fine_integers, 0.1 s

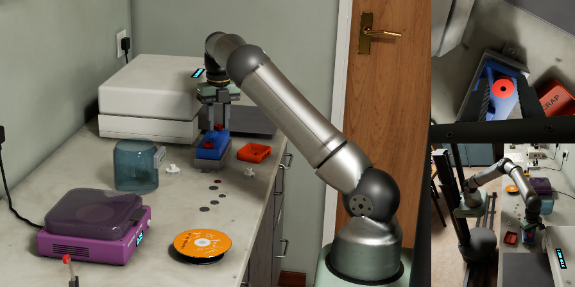R 458 -470 75, 0 0 -100, -86 -51 0, 33. Camera 77 1369 752, 19 -91 -36, -98 -21 1
45815,-47016,7486,27267,-15572,-8,3255

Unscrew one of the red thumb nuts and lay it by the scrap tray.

45821,-47045,7487,26538,-16796,0,3255
